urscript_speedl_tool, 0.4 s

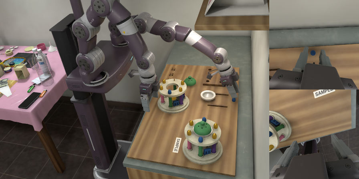R -34 761 943, 0 100 1, -43 0 -90, 94. L 396 878 1083, 35 91 -21, -53 1 -85, 34. Base. Camera 944, -8 58 81, 99 14 0

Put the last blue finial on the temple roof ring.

speedl(in_tool([0.000, 0.000, -0.001, 0.00, 0.00, 0.00]), a=5) # right
rq_move(0) # right
speedl(in_tool([-0.023, 0.001, 0.049, 0.00, 0.00, 0.00]), a=5) # left
rq_move(163) # left
set_base([0.000, 0.000, 0.000])
